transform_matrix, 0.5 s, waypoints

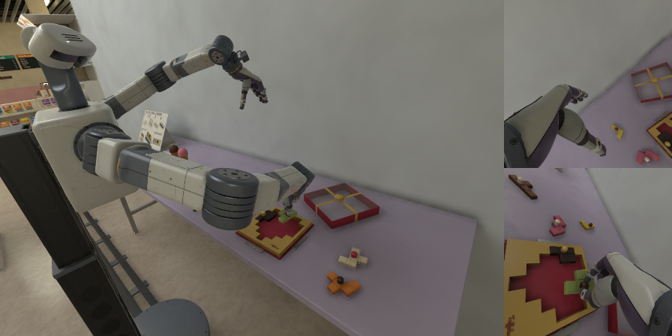R 535 -348 81, 0 0 -100, 53 85 0, 5, tips 15 33 124, 16 60 125, 6 45 63, -10 42 56, -22 42 51. L 608 -122 444, 0 0 -100, -100 0 0, 96, tips 15 12 123, 21 -106 124, 4 -106 125, -13 -107 122, -28 -104 102. Base. Camera 16 -871 622, 53 73 -43, 77 -63 -11
right matrix: -0.850 0.526 0.000 0.535 0.526 0.850 -0.002 -0.348 -0.001 -0.001 -1.000 0.081; gripper: 0.005; thumb: 0.015 0.033 0.124; index: 0.016 0.060 0.125; middle: 0.006 0.045 0.063; ring: -0.010 0.042 0.056; little: -0.022 0.042 0.051
left matrix: 0.001 -1.000 0.000 0.608 -1.000 -0.001 0.000 -0.122 0.000 0.000 -1.000 0.444; gripper: 0.096; thumb: 0.015 0.012 0.123; index: 0.021 -0.106 0.124; middle: 0.004 -0.106 0.125; ring: -0.013 -0.107 0.122; little: -0.028 -0.104 0.102
base: 0.000 0.000 0.000

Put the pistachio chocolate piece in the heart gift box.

right matrix: -0.920 0.391 0.002 0.529 0.391 0.920 -0.004 -0.388 -0.003 -0.003 -1.000 0.072; gripper: 0.000; thumb: 0.016 0.043 0.120; index: 0.018 0.049 0.121; middle: 0.006 0.045 0.062; ring: -0.011 0.042 0.056; little: -0.021 0.041 0.052
left matrix: 0.001 -1.000 -0.001 0.608 -1.000 -0.001 0.001 -0.122 -0.001 0.001 -1.000 0.444
